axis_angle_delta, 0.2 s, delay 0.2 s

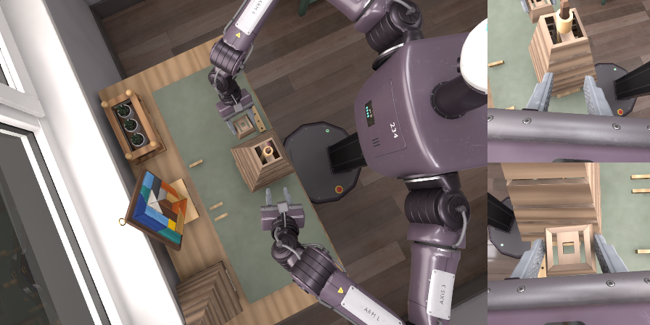R 470 -109 266, -20 53 -82, 93 36 0, 64. L 408 136 386, -7 -67 -74, -100 9 1, 40. Base. Camera 503 125 1191, -2 -11 -99, -99 16 0

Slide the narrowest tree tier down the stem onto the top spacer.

right position: -1.4 2.7 9.6; rotation: -0.04 0.25 -0.97 1.5; gripper: 6.1
left position: 0.1 -0.1 0.0; rotation: 1.00 -0.01 0.08 0.2
base: 0.0 0.0 0.0
